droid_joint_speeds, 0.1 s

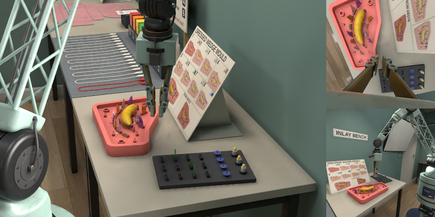R joints 43 32 114 2 33 -20, 538 -462 928, 2 0 -100, -40 -91 -1, 14. Torso joints 76. Base. Camera -959 -50 1653, 87 -25 -42, -28 -96 0

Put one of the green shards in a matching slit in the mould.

[0.26, -0.13, 0.30, -0.06, -0.15, -0.73, 0.92, 0.000, 0.000, 0.000, 0.00]
